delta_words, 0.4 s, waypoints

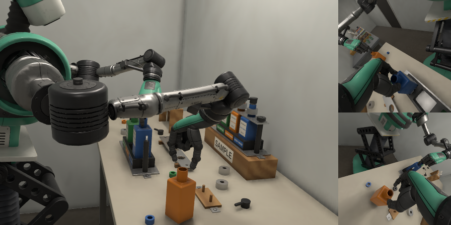R 57 332 760, 0 100 -1, -73 1 69, 28, tips 15 18 124, 15 76 125, 6 44 74, -10 40 66, -22 39 59. L -66 331 1066, -2 100 1, 4 -1 100, 11, tips 15 -29 124, 16 -65 125, 7 -45 63, -10 -43 56, -22 -42 51. Base. Camera 1293, 2 27 96, 100 -6 0

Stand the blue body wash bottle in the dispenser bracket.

R right 0t500500500m499500500r500500499l501501500 L down 3 near 1 tipaway 0 close 11t501489497i501510497m500500500r500500500l500500500 B500500500
